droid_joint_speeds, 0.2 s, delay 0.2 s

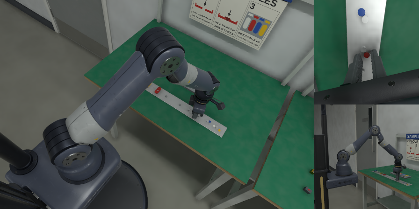R joints 25 56 75 -1 48 -135, 528 -222 19, 0 -1 -100, -94 -34 1, 19. Torso joints 506. Base. Camera -13 -318 849, 48 27 -84, 57 -82 7

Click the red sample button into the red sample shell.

[0.00, 0.00, 0.00, 0.00, 0.00, -0.02, 0.83, 0.000, 0.000, 0.000, 0.00]
